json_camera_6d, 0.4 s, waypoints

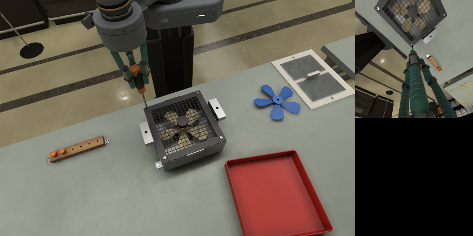R -112 -112 572, 4 51 86, 36 80 -48, 31. Base. Camera 687, -4 -50 -86
{"arm": {"position": [-0.112, -0.112, 0.572], "rotation": [0.932, -0.331, 0.149, 0.361, 0.797, -0.484], "gripper": 0.031}, "base": [0.000, 0.000, 0.000]}

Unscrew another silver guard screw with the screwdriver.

{"arm": {"position": [-0.114, -0.112, 0.572], "rotation": [0.835, 0.461, -0.302, -0.550, 0.733, -0.400], "gripper": 0.022}, "base": [0.000, 0.000, 0.000]}
